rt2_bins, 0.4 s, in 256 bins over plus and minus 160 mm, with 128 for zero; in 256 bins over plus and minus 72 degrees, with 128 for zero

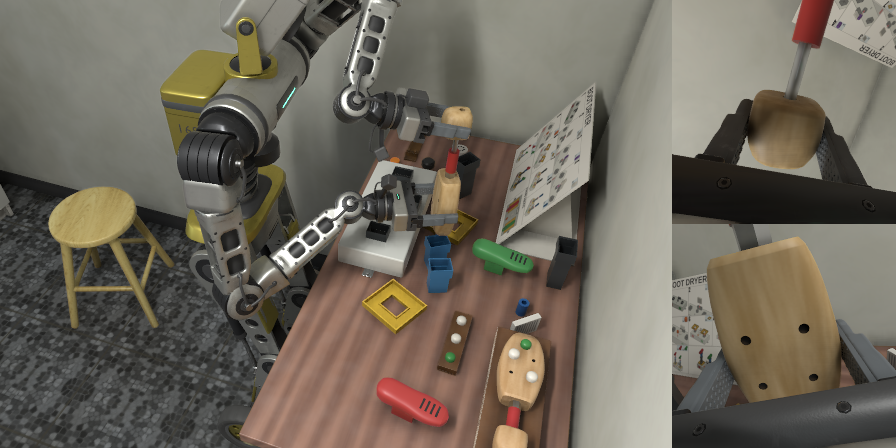R 447 20 205, 94 34 -1, 34 -94 1, 83. L 444 21 406, 92 32 -24, -34 94 -5, 54. Base. Camera 479 -916 1037, -20 68 -70, 96 28 -1

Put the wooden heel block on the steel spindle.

0 128 128 128 128 128 128 86 127 126 120 135 124 128 153 128 128 128
